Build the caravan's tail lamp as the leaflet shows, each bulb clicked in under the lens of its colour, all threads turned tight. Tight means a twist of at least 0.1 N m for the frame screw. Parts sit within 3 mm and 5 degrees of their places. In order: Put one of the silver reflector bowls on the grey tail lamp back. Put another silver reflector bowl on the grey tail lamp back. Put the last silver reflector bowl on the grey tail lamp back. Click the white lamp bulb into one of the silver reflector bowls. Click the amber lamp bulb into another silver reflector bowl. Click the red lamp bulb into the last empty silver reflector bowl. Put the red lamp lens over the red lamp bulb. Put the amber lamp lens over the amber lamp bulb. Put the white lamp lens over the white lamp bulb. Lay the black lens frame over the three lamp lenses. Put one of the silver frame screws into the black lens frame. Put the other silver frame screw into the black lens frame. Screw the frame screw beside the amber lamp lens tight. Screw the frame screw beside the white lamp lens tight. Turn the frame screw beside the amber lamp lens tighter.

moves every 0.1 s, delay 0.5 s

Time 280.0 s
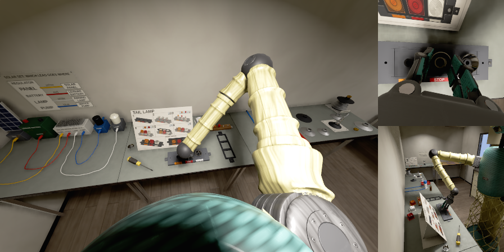C545 R500687367506589544599499489044e570551384 E478546

R501500500
R500501500
hold
R499501500
hold
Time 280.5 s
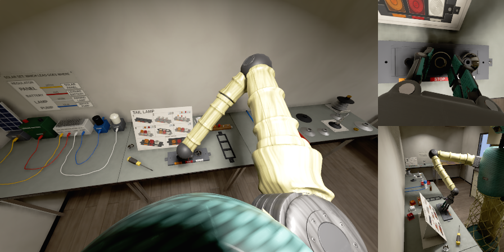C545 R500687366506589545599499489044e570551384 E478546

hold
hold
hold
hold
hold
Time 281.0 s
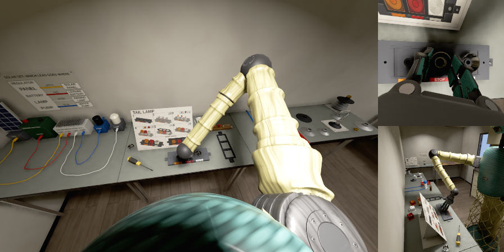C545 R500688366506589544599499489044e570551384 E478546

R500500499
hold
hold
R500502500
R500504500
hold
hold
R499502499500500501510
hold
R500501500
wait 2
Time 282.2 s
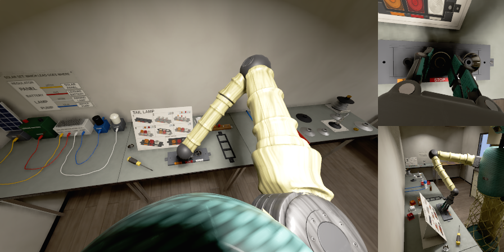C545 R500689366506589545599499489044e569552385 E478546

hold
R498484500
R493471500500501499511e502476496
R477472500500505499500e483484498
R461481501501509500500e465492503
R451489503501511500500e452499504
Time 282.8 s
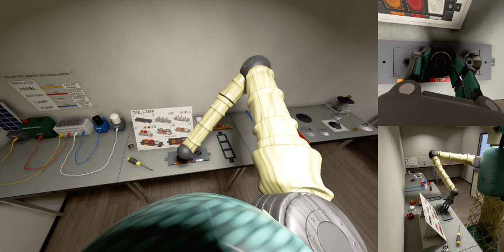C545 R500689366505589545599500489054e570552385 E478546

R448494502500512499500e447504503
R449496501500512500500e449507501
R450496501501511500500e453508500
R449496502501511500500e453509498
R449497502501511500500e454509496
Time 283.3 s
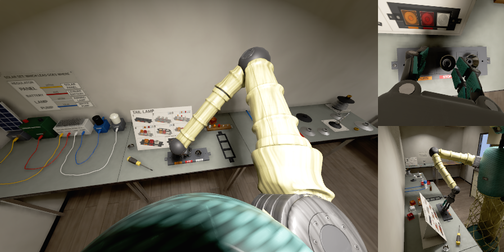C545 R490678366508589545598500482066e562545384 E478546

R449497502501511500500e457510495
R450496501501511500500e457511493
R450497501501511500500e457510491
R449497502501511501500e459511490
R450497502501511500500e461512489
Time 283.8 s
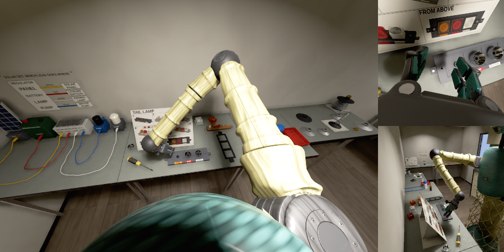C545 R462676367520589542592499460065e535549384 E478546

R451496501501511500500e460513487
R450496501501511500500e460514485
R449497503501512501500e460514483
R452498509501512501500e463516483
R454498517501512500500e465518482
